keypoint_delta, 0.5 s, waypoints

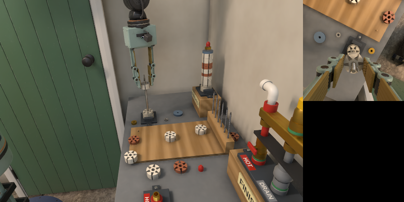R -60 329 832, -1 100 0, -93 -1 -36, 46. Base. Camera 534, -4 46 89, 100 9 0

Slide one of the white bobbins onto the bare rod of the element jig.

R499599500496500498505501501 B500500500
